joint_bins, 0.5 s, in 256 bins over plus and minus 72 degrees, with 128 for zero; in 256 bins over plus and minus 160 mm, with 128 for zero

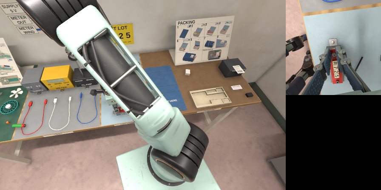R joints -37 42 -21 125 44 20 71, 395 121 54, 1 1 -100, 100 -4 1, 15. Torso joints 430. Base. Camera -14 110 754, 52 -19 -83, -35 -94 0

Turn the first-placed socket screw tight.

139 125 142 130 106 121 84 0 128 128 128 128
